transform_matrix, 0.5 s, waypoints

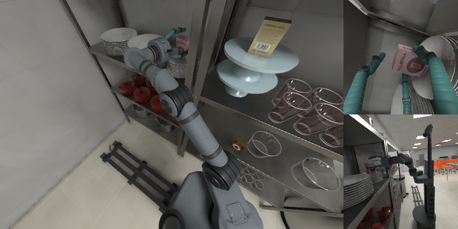R 585 522 1330, 99 -15 -8, -17 -85 -50, 92. Base. Camera 1 209 1598, 49 32 -81, 55 -84 0
matrix: -0.008 -0.168 0.986 0.585 -0.502 -0.852 -0.149 0.522 0.865 -0.496 -0.078 1.330; gripper: 0.092
base: 0.000 0.000 0.000

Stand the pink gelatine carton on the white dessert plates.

matrix: -0.011 -0.163 0.987 0.584 -0.501 -0.853 -0.147 0.522 0.865 -0.496 -0.073 1.329; gripper: 0.089
